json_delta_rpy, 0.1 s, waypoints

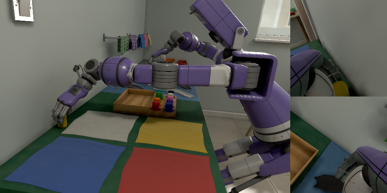R 513 -241 163, 0 0 -100, 100 9 0, 41, tips 15 19 124, 21 75 125, 4 74 126, -13 76 122. L 771 372 48, 36 -4 -93, -12 -99 0, 43, tips 15 -18 124, 21 -76 125, 4 -76 125, -12 -76 122. Base. Camera 288 1063 385, 21 -93 -29, -97 -23 6

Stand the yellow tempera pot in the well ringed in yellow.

{"right": {"grip": 0.43, "thumb": {"thumb_x": 0.2, "thumb_y": -0.4, "thumb_z": 0.0}, "index": {"index_x": 0.0, "index_y": -0.1, "index_z": 0.0}, "middle": {"middle_x": -1.0, "middle_y": 0.4, "middle_z": -0.1}, "ring": {"ring_x": 0.0, "ring_y": -0.6, "ring_z": 0.0}}, "left": {"position": {"x": -0.1, "y": 0.1, "z": 0.1}, "rotation": {"roll": -0.1, "pitch": 0.1, "yaw": -0.3}, "grip": 0.31, "thumb": {"thumb_x": 0.0, "thumb_y": -5.9, "thumb_z": 0.0}, "index": {"index_x": 0.0, "index_y": 5.9, "index_z": 0.0}, "middle": {"middle_x": 0.0, "middle_y": 5.4, "middle_z": 0.0}, "ring": {"ring_x": 0.0, "ring_y": 4.9, "ring_z": 0.0}}, "base": {"forward": 0.0, "left": 0.1, "turn_left": 0.0}}
